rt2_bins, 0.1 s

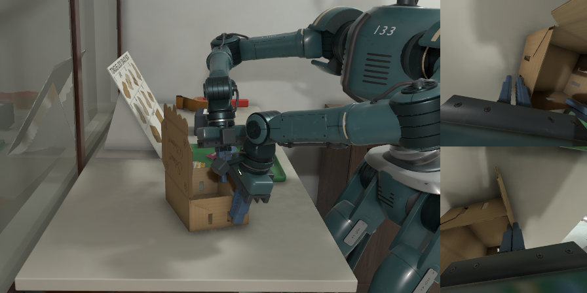R 417 -67 59, -1 31 -95, -100 -3 0, 0. L 447 91 38, 13 -26 -96, 3 -96 27, 10. Base. Camera 803 953 471, -33 -90 -29, -94 33 4

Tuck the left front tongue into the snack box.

0 128 128 128 128 128 128 255 127 135 128 128 128 128 231 128 128 128
